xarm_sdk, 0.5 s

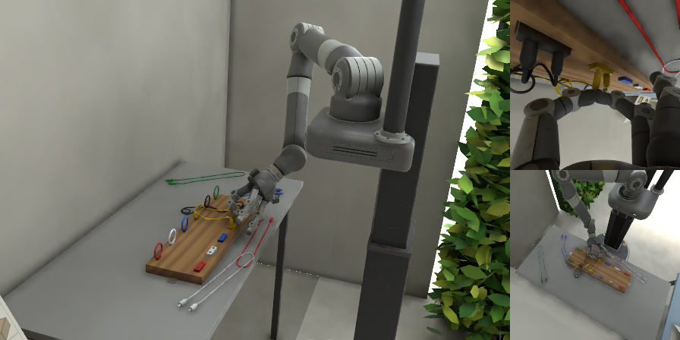R 412 -19 76, 56 56 -61, -71 71 0, 0, tips 0 -11 159, 30 96 176, 0 7 161, -30 95 176. Base. Camera -93 1482 851, 26 -89 -37, -95 -30 6
arm.set_servo_cartesian([412.4, -19.1, 75.5, -179.8, 52.3, -134.9])
arm.set_gripper_position(0)
arm.move_thumb(0.0, -10.6, 158.9)
arm.move_index(30.3, 96.1, 175.6)
arm.move_middle(0.0, 7.5, 161.2)
arm.move_ring(-30.3, 94.9, 176.0)
base.move(0.0, 0.0, 0.0)

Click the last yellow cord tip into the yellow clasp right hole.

arm.set_servo_cartesian([412.1, -19.5, 81.1, -180.4, 49.9, -135.4])
arm.set_gripper_position(1)
arm.move_thumb(0.0, 11.0, 142.4)
arm.move_index(30.3, 95.4, 175.9)
arm.move_middle(0.0, -26.0, 133.7)
arm.move_ring(-30.3, 95.4, 176.0)
